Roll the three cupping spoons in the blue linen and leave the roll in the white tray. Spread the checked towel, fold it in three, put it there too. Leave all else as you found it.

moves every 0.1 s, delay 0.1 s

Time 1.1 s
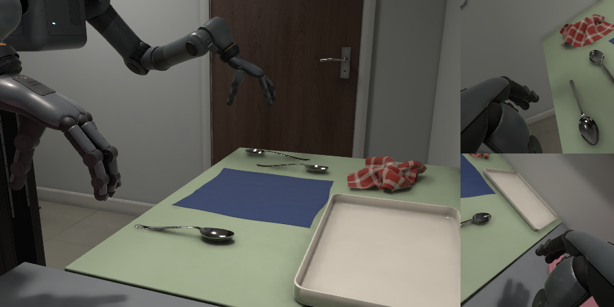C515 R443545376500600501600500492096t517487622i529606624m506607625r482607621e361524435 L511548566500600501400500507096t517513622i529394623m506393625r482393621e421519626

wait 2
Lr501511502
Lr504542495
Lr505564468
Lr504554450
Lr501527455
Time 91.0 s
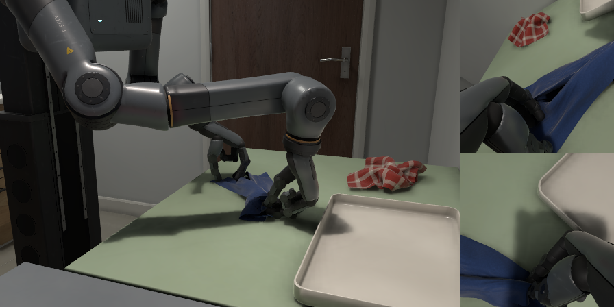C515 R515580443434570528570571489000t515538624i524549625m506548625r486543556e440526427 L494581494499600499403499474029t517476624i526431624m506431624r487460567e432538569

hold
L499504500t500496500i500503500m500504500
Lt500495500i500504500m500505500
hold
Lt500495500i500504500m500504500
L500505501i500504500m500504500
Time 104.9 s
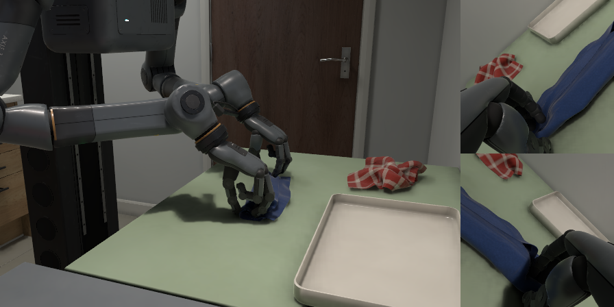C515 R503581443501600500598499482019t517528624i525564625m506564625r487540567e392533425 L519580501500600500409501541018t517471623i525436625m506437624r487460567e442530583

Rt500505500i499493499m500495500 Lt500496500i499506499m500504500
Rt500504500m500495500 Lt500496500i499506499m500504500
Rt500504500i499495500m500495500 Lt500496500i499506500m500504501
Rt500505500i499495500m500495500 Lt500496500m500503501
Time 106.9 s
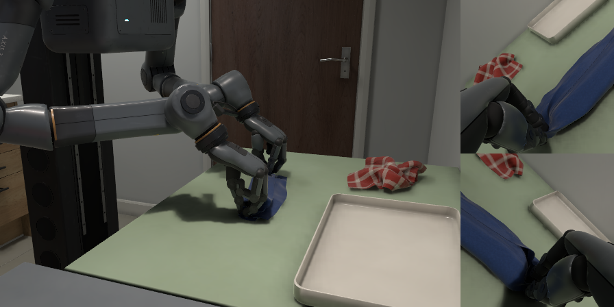C515 R503581444501600500598499482000t517538624i524552625m506549624r487541558e392533425 L518581501500600500409500541000t515461624i524450625m506452624r487459559e442530583

R502497498501500505500r500501498 L503497500502500504500r500499498
R506490497502500509500 L506489500502500508500r500499499
R510480496502500513500r500501499 L509479499503500512500r500499499
R512473496503500514500 L510473498504501514500r500499499
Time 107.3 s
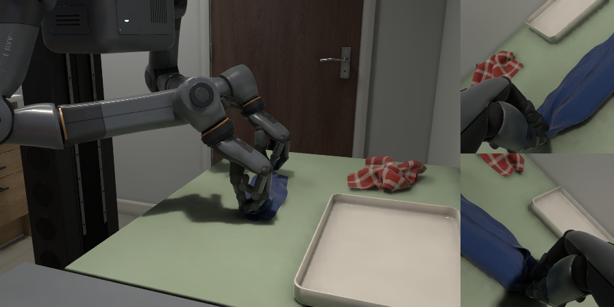C515 R504578443491600502598509482000t517538624i524552625m506548624r486542557e396534423 L520577502492600502409492540000t515461624i524450625m506452624r487458557e445531582

R509476498503500512500 L507476497503501512500
R506483499502500509500 L504483498502501508500
R502491499 L502491500501500504500
L500497500
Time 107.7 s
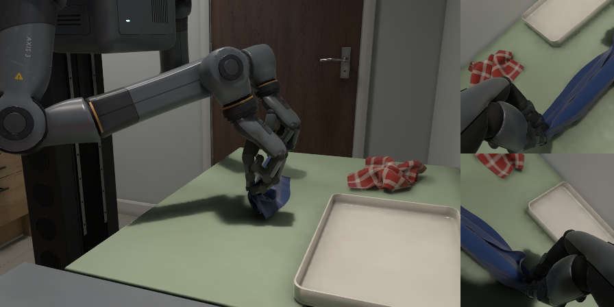C515 R507569442476597506595525483000t517538624i524552625m506548624r486543556e410536422 L522568501477597506412476541000t515461624i524450625m506451624r486457556e456535576

hold
hold
hold
hold
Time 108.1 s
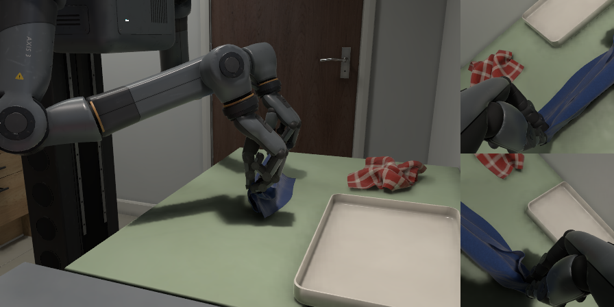C515 R507568442476597506595525483000t517538624i524552625m506548624r486543556e411536422 L522568501476597506412476540000t515461624i524450625m506451624r486457556e456535576

hold
hold
hold
R501494494501501504500 L502494493501502503500
R502487486501502507500 L504487485501503507500
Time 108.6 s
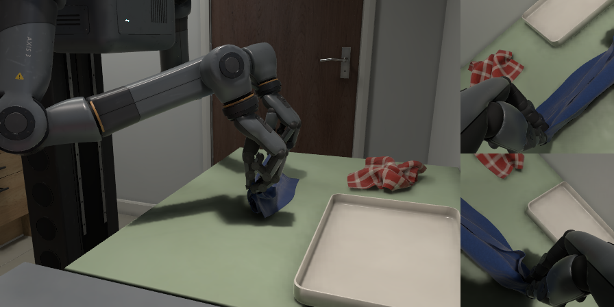C515 R507567441474596507595527482000t517538624i524552625m506548624r486543556e412536421 L522567500475597507413474541000t515461624i524450625m506451624r486457556e458536574

R504482476502503510500 L508482476501505510500
R505481468503504512500 L509480468502506512500
R505483463503504513500 L509482462502507513500
R505488460503504513500 L510488458502507513500e546496460
